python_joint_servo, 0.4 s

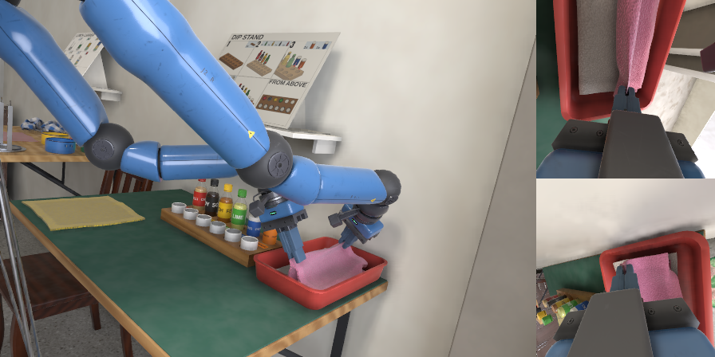R joints 14 45 43 35 -73 -13, 750 -256 74, 40 47 -79, 0 -86 -51, 5. L joints -41 35 64 15 -73 42, 543 -255 74, 18 -48 -86, 0 -87 49, 4. Torso joints 682. Base. Camera -108 -700 384, 74 64 -19, 67 -73 15
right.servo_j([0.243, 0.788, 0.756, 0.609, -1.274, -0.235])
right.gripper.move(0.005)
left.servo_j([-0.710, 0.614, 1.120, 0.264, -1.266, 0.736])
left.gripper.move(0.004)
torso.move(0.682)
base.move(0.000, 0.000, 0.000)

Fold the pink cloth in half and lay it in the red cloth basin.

right.servo_j([0.200, 0.763, 0.741, 0.595, -1.199, -0.222])
right.gripper.move(0.000)
left.servo_j([-0.689, 0.596, 1.108, 0.238, -1.300, 0.705])
left.gripper.move(0.000)
